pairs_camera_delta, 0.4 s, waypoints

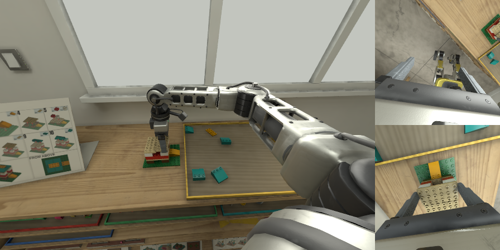R -98 69 541, 0 82 57, 9 57 -81, 95. L -347 26 68, 0 82 57, 84 -31 45, 110. Base. Head -33 35. Camera 457, 0 -82 -57

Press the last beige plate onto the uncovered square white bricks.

R: position x=+0 y=+2 z=+2 grip=-10 | base forward=+0 left=+0 turn_left=+0.0
